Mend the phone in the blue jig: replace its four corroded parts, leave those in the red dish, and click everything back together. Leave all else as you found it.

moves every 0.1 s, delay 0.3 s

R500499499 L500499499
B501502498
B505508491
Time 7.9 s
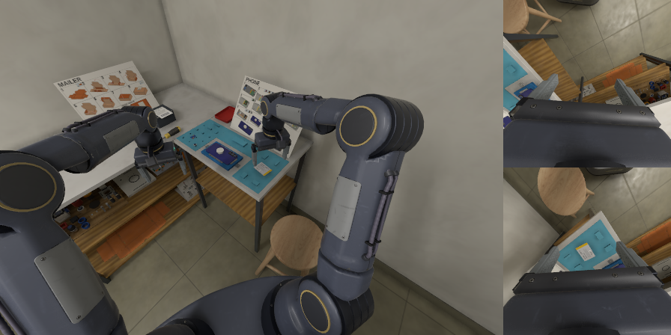C548 R515629373500600500404500471110e547543306 L424628352500600500404500471110e421546277 E483547

B511516482
B518524472
B523530464
B528537455
B532542449
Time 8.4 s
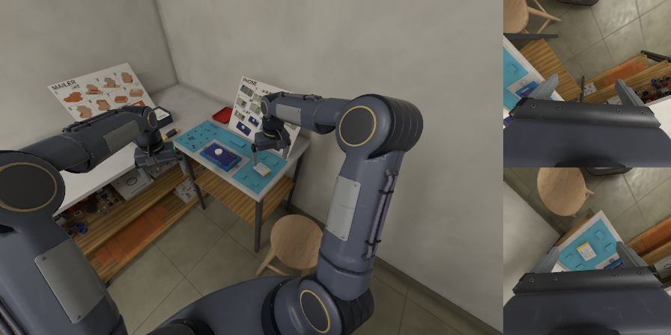C548 R515629373500600500404500471110e547543307 L423628352500600500404500471110e421546276 E483547

B537547443
B541551438
B543554434
B545557430
B545557430
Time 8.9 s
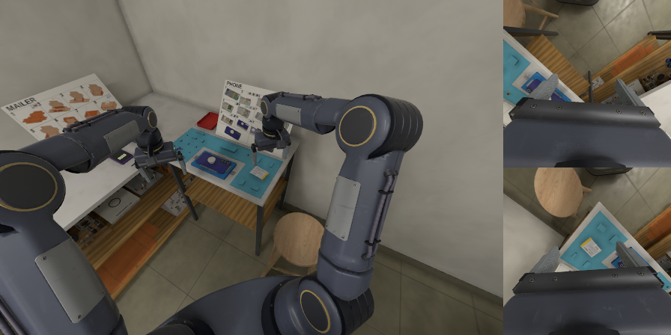C548 R515629373500600500404500471110e548543307 L424628352500600500404500471110e423546275 E483547

B545556431
B545556431
B542554435
B539550440
B536547443
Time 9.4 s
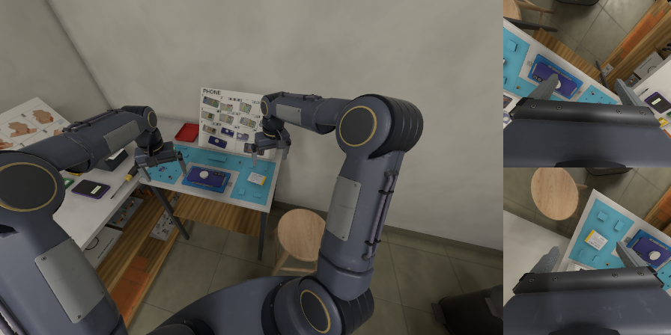C548 R515629373500600500404500471110e549543307 L424628352500600500404500471110e423546274 E483547

B532541449
B527535458
B521528466
B515521475
B510514483
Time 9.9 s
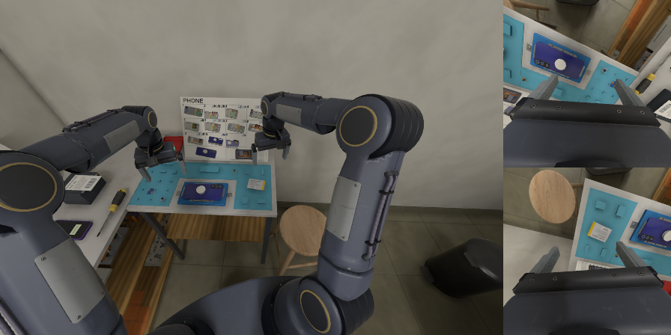C548 R515629372500600500404500471110e549543306 L424628352500600500404500471110e423546275 E483547

B505507492
B508506492
B517512484
B530521472
B541528462
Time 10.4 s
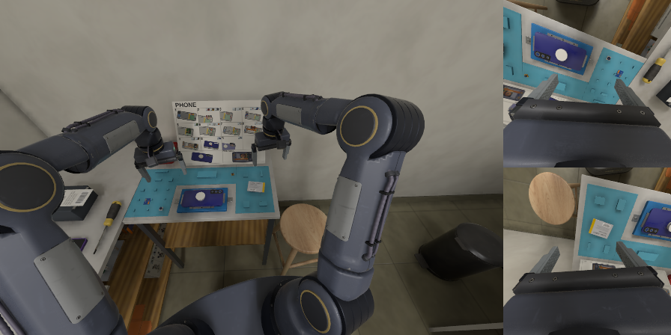C548 R515629372500600500404500471110e548543306 L424628352500600500404500471110e421546276 E483547

B549533455
B552535451
B550534453
B543529459
B535524467
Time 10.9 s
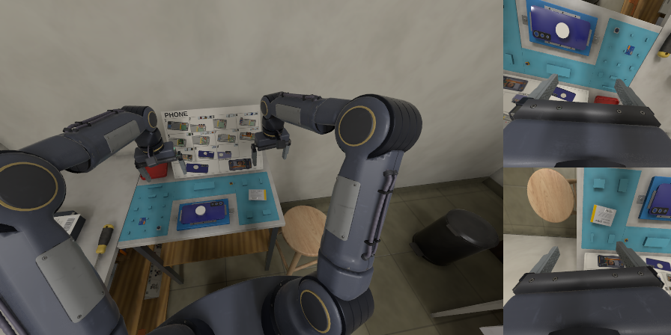C548 R515629373500600500404500471110e548543306 L423628352500600500404500471110e423546274 E483547

B524517476
B512508489
hold
hold
hold
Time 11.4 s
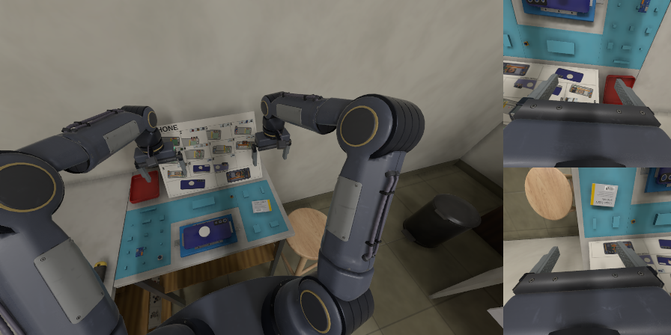C548 R516629372500600500404500471110e548543305 L424628352500600500404500471110e422546275 E483547

hold
hold
hold
hold
E507503
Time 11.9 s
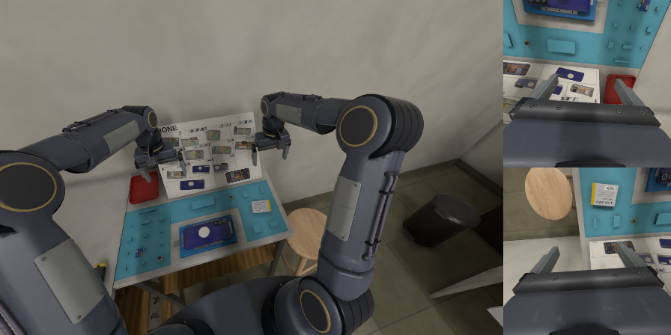C548 R515629373500600500404500471110e547543306 L424628352500600500404500471110e421546277 E483547

E527513
E552526
E567534
E561531
hold
hold
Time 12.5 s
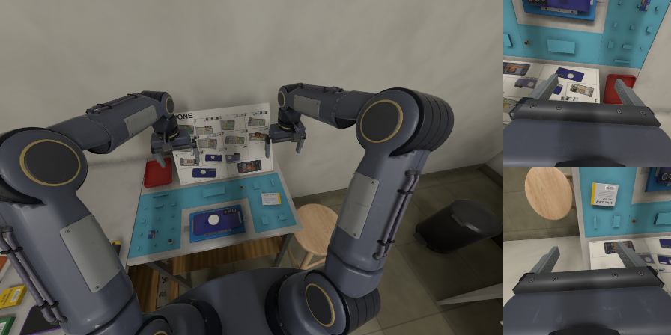C551 R532628370500600500402500482110e556541301 L439626361500600500402500482110e428545286 E490551

hold
hold
hold
hold
hold
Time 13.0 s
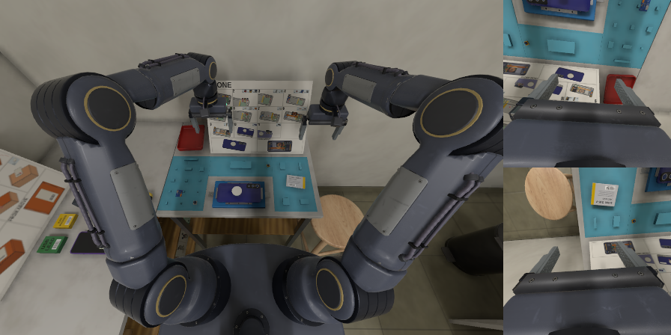C556 R557626364500600500400500500110e568539291 L464624371500600500400500500110e439543299 E500556

L498501496500502500460
R499500499500500500460 L495502493500506500460
R493502496500500500460 L490504488500511500460
R485505492500500500460 L486507484500515500500
R472509485 L484508481500517500460
R461514480500500500460 L483509480500519500460
R454517476500500500460 L482509479500519500460
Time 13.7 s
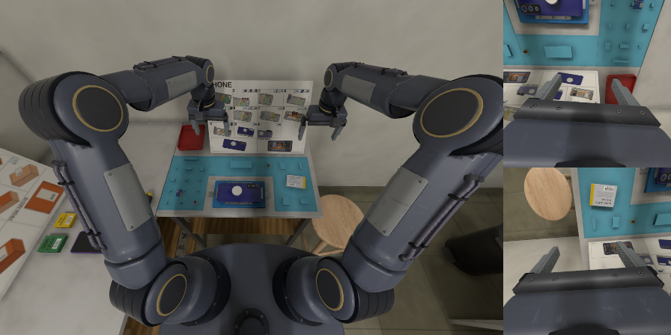C556 R555626363500600500400500500110e568539291 L461626367500600500401500511090e437542298 E500556

R452518475 L482509479500519500462
R450519475 L483509480500519500500
R451518476 L484509480500519500500
R452518476 L483509480500519500500
R452518475 L483508480500519500500
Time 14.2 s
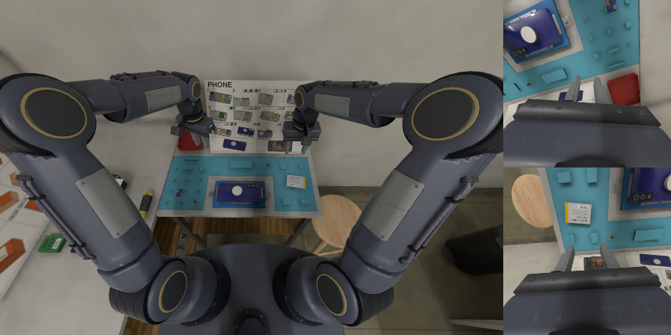C556 R534635352500600500400500500049e563537290 L452631357500600500410500543018e430539291 E500556

R451519474501501500500 L483509479500519500500
R451519475 L483509479500519500500
R451519475 L483509479500519500500
R451519475 L483509479500520500500
R454519476 L483509480500519500500
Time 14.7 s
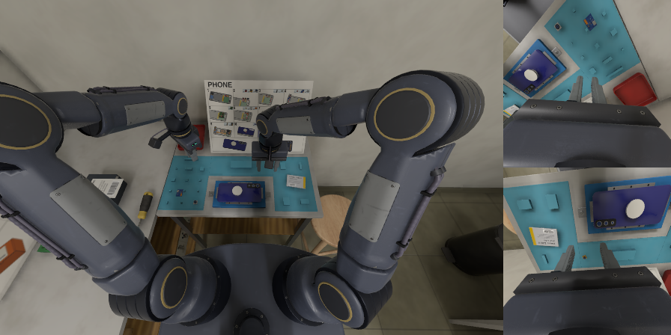C556 R510644340501600500400501501049e551537292 L444636347500600500429500571016e424537284 E500556

R459520479 L483509480500519500500
R473518486 L484509480500519500500
R485516492 L484509479500519500500
R495509497 L484509479500519500500
L484509479500519501500
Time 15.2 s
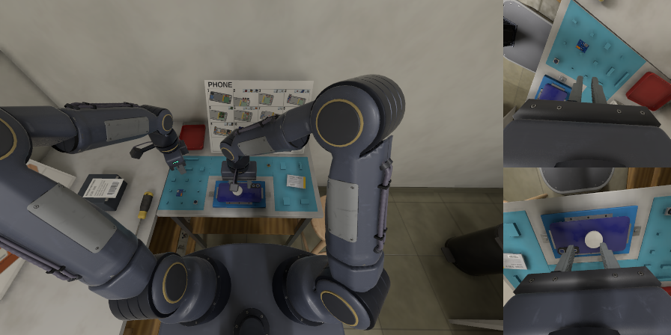C556 R486655329501600500400501501049e533541295 L435641337500600500458500591016e419536277 E500556

R501499499 L484508480500519501500
L486507482500517500500
L489505486500513500500
L493503491500508500500
L498501495500504500500
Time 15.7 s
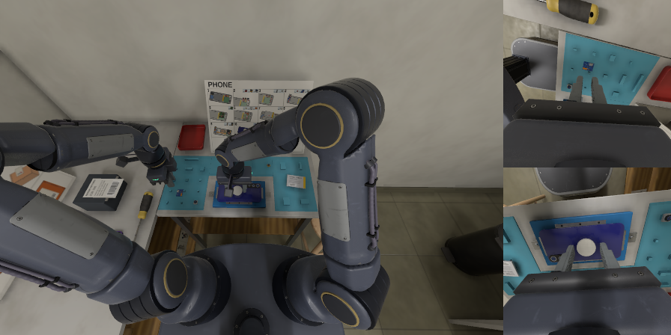C556 R484658327500600500400500501049e528543297 L426646327500600500490500600016e416535270 E500556

L500500498
hold
hold
hold
hold
R502499499 L502499499
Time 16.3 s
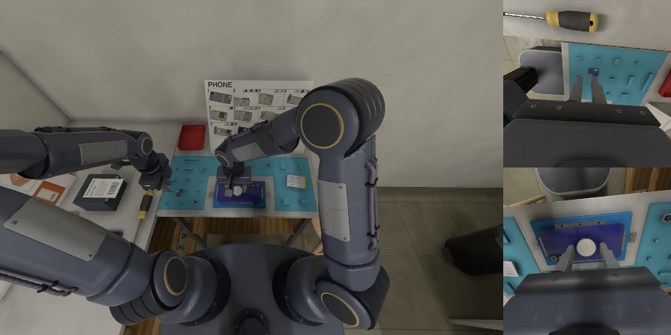C556 R484658327500600500400500501049e528543297 L424647324501600500501500600016e415534268 E500556

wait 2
R501499499
hold
R501500499
R501505499
R501509500500500500460
R501507500500500500460 L501499499
R501503500500500500460
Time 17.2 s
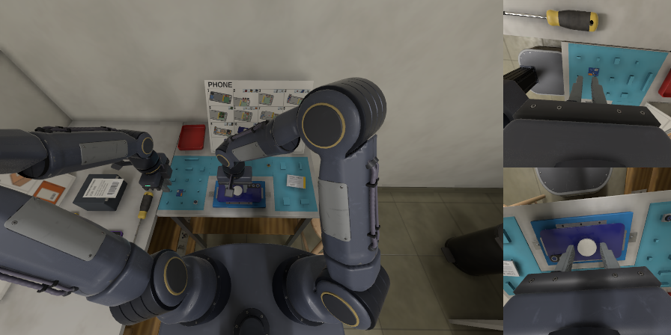C556 R484658327500600500400500501049e529543296 L424647324501600500501500600016e415534268 E500556

hold
hold
R501499499500500501463
hold
hold
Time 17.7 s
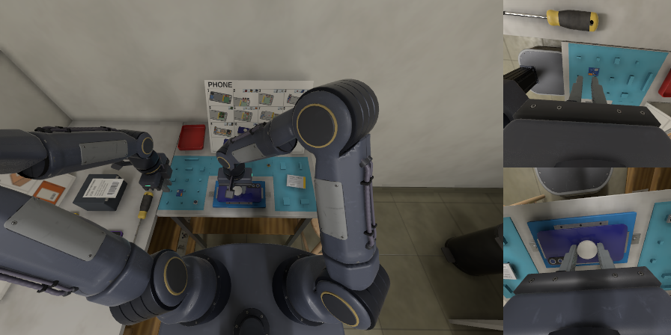C556 R484661328500600500400500501037e528544298 L424647324501600500501500600016e415534268 E500556

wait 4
R501496499
R501492499
R501488499
R501484500
R501487505500500500500
R500489513
R500492527
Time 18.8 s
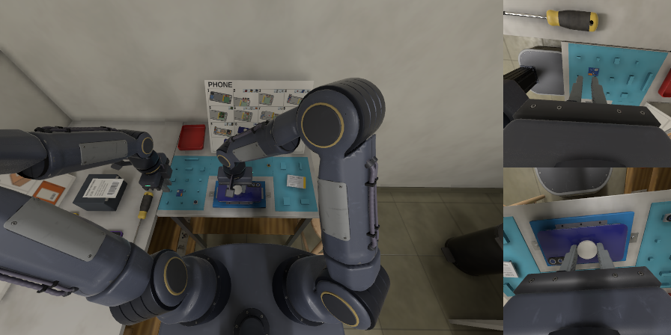C556 R484658327500600500400500501036e529543297 L424647324501600500501500600016e415534268 E500556

R501495541
R502499549
R502501552
R502505548
R501509542
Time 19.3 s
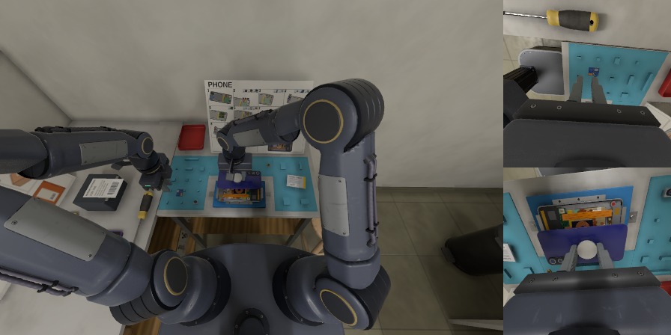C556 R484654341500600500400500501036e531545300 L424647324501600500501500600016e415534268 E500556

R501513526
R501513512
R501508502
hold
hold
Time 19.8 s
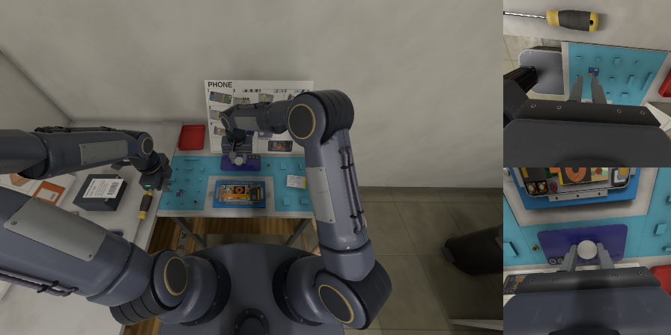C556 R485659361500600499400500501036e528556311 L424647324501600500501500600016e415534267 E500556

hold
R501504499
R501508499500500500512
R501507499
hold
hold
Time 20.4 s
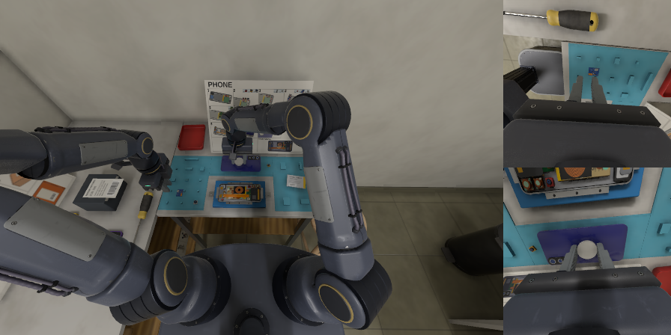C556 R485661361500600500400500501036e528558312 L424647324501600500501500600016e415534268 E500556

hold
hold
hold
hold
hold
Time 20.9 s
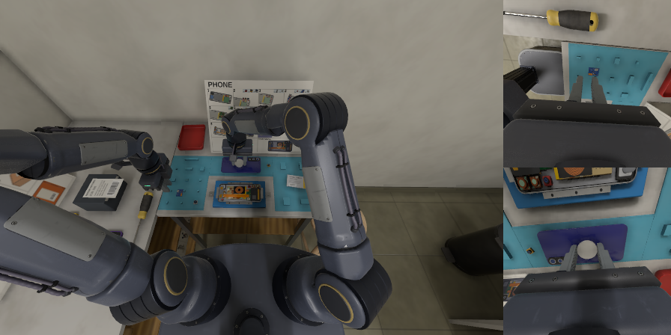C556 R485663361500600500400500501043e527559313 L424647324501600500501500600016e415534268 E500556

hold
R501494499
R500487497
R495481487
R489480475500500500472
R483484464
R480492458
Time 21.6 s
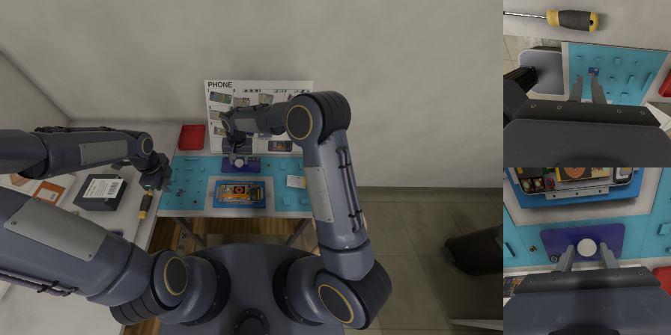C556 R484659360500600500400500501048e528557312 L424647324501600500501500600016e415534268 E500556

R478498454
R478501455
R480506457e487495487
R483510463
R490513476
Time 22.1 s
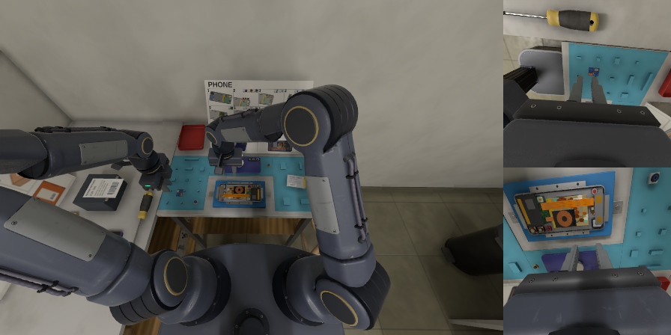C556 R475654341500600500400500501026e524549303 L424647324501600500501500600016e415534268 E500556

R496513490
R500509497
hold
hold
hold
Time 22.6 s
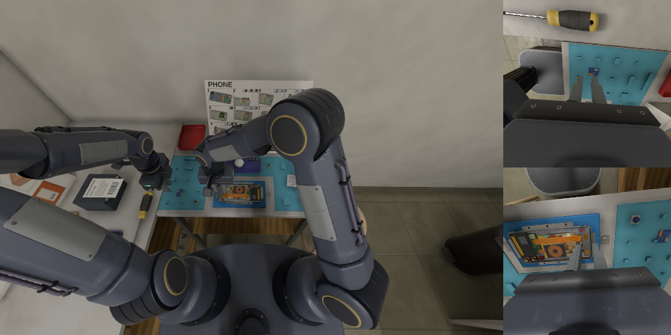C556 R468660328500600500400500501020e518548298 L424647324501600500501500600016e415534268 E500556

R501502500
R501505500
R501506500
R501506500
hold
hold
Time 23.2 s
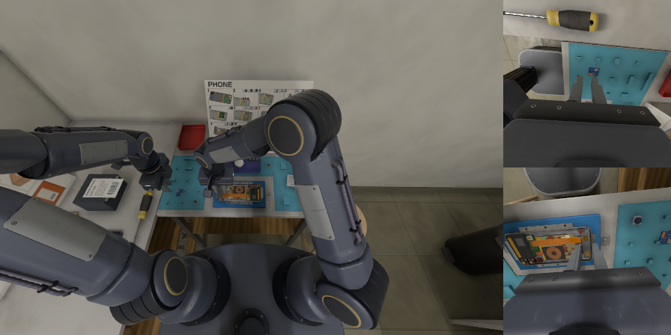C556 R468662328500600500400500501020e517549299 L424647324501600500501500600016e415534268 E500556

R501500499500500500480
hold
hold
hold
R500500499
hold
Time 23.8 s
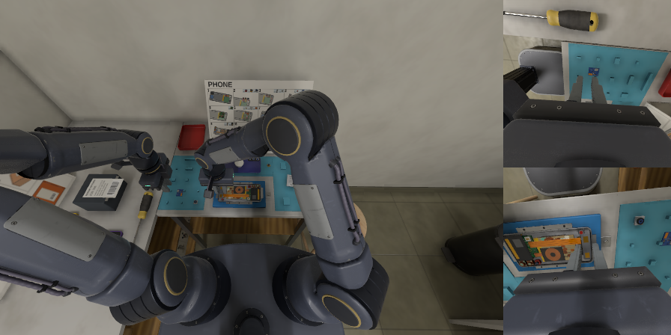C556 R469663328500600500400500501018e517550300 L424647324501600500501500600016e415534268 E500556

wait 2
R500497499
R500494499
R501489499
R504485500500500500509
R517482506
R531481512 L502499499
R544486517 L508500499500500502500
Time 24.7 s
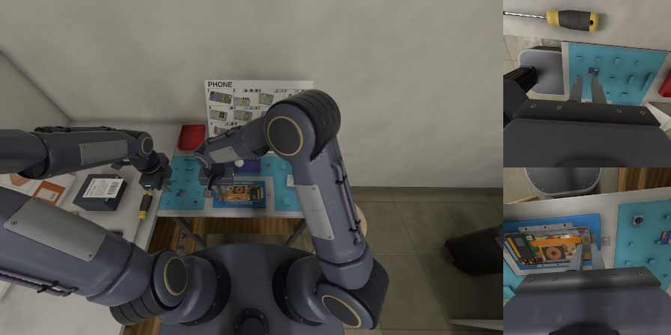C556 R469661328500600500400500501015e518549299 L424647324501600500501500600016e415534268 E500556

R551493518 L516501499500500503500
R554498520 L531504499500500506500
R554499521 L544506499500500508500
R553500520500500500500 L551507499501500509500
R553500520 L554507498501500510500
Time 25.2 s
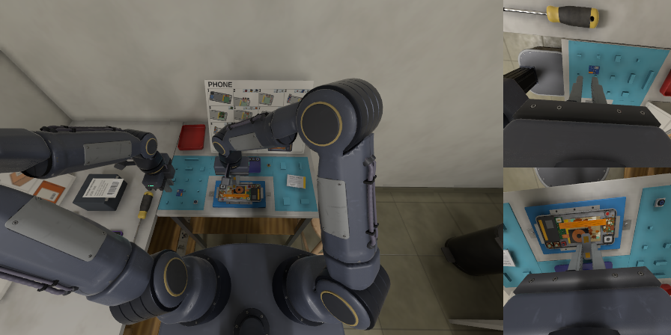C556 R485654335500600500400500501015e531543298 L427647324498600500501500600016e416534269 E500556

R553500520 L555507498500500510500
R552499520 L554508499500500510500
R553499520 L552512499500500509500
R553499520 L547516498500500508500
R551500519 L529516499500499505500
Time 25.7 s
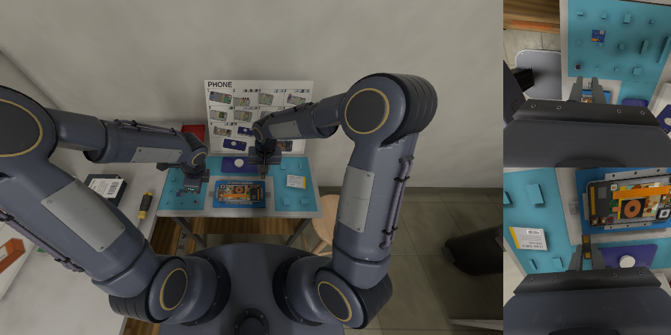C556 R512654346500600499400500501016e547542300 L452651324482598500501500600016e426536284 E500556

R551502520 L514515499
R548509519 L503509499
R541516516
R526518509
R511516503
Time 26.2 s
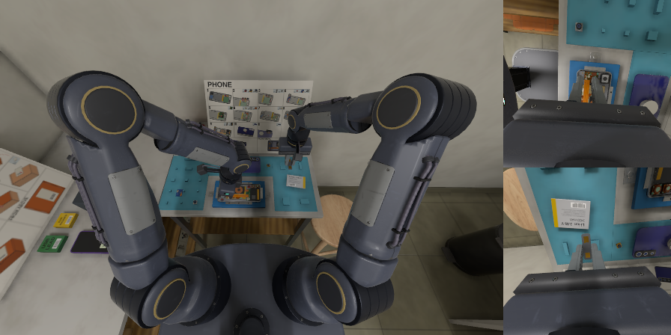C556 R538654356500600499400500501016e561544301 L470659324470596500501500600016e445542299 E500556

R502510500
hold
hold
hold
hold
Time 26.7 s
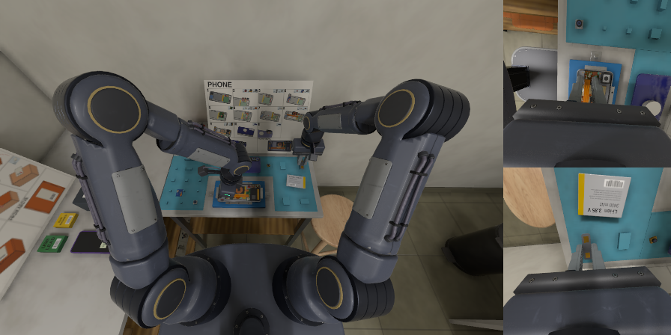C556 R550662361500600500400500501016e565550306 L471659323471596500501500600016e445542299 E500556

R499499499
R498499499 L499500499
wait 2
R499499499
hold
L499500500
R500502500 L499503500
R500506500 L499506500
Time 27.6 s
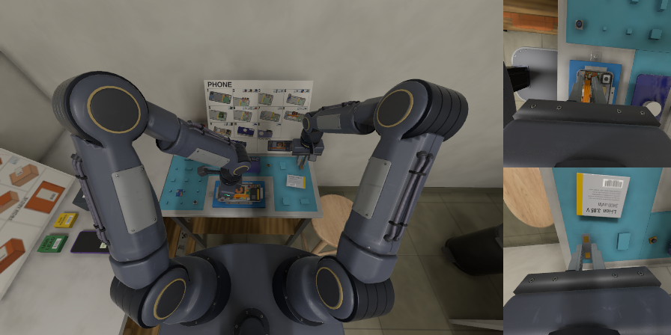C556 R550662361500600500400500501016e565550306 L470660323471596500501500600016e445542299 E500556

R500508500 L500507500
R500506499 L500506500
R500503499
L500501499
L500500499501501500500
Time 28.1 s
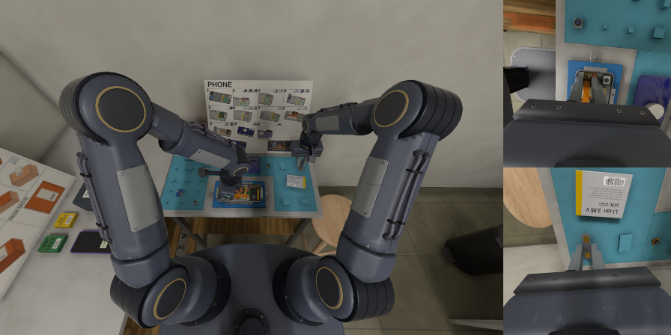C556 R550665361500600499400500501016e565551307 L470662324471596500501500600016e446543301 E500556

R500499499500500500510 L500500499501501500484
R500499499500500500505
hold
hold
hold
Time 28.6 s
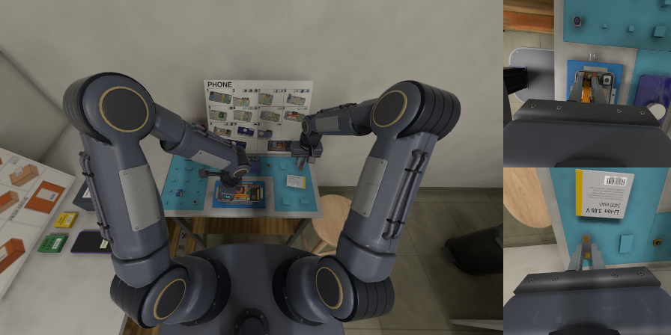C556 R550665361500600500400500501016e565551308 L470663324471596501501499600016e446543301 E500556

hold
hold
hold
hold
hold
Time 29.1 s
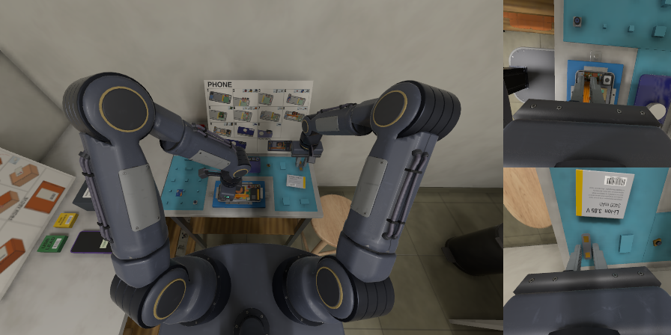C556 R550665361500600500400500501021e565551308 L470663324471596501502499600011e446543301 E500556

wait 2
R499491499 L499497499
R498482498500499500492 L499493500
R491473495501493502500 L499488500
R483471490501487503500 L496485502500500500508
R477479487501483504500 L484483512
R474490486500481504500 L471483524
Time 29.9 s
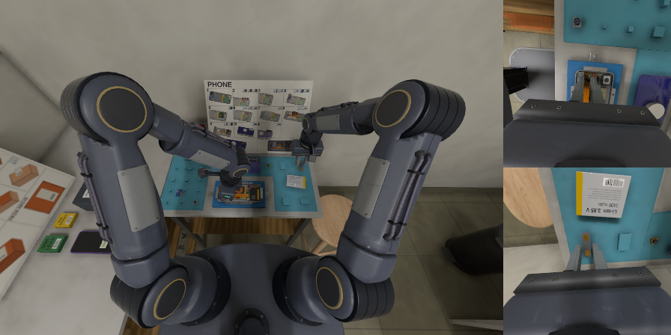C556 R550662361500600500400500501021e565550306 L470662324471596501502499600011e446543300 E500556

R473498486501480504500 L462489533
R473499485501480504500 L458495536
R474499484502480505500 L456498538
R474499485502480505500 L456499538
R474499486502480505500 L457499537
